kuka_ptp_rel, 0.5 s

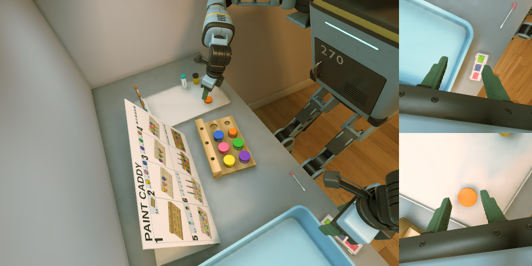R joints 115 54 -109 117 -115 80 120, 468 -296 53, 18 -22 -96, -78 -62 -1, 51. L joints 87 65 -52 112 88 -99 144, 457 339 170, 2 -14 -99, -98 -20 1, 60. Torso joints 411. Base. Camera 748 329 683, -20 -56 -80, -90 43 -8

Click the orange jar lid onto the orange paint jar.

R: PTP_REL {A1 -4.07, A2 -1.48, A3 -0.99, A4 -2.46, A5 -3.42, A6 -2.41, A7 0.96}
